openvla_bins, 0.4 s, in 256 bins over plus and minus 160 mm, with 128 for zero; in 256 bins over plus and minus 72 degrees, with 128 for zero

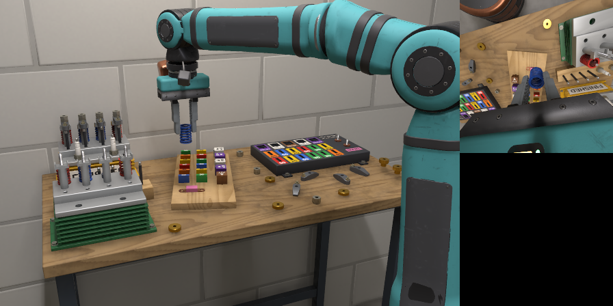R -104 -60 1080, 1 94 35, -93 13 -33, 28. Base. Camera 531, 0 -94 -35

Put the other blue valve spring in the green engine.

46 123 102 128 128 128 0 128 128 128
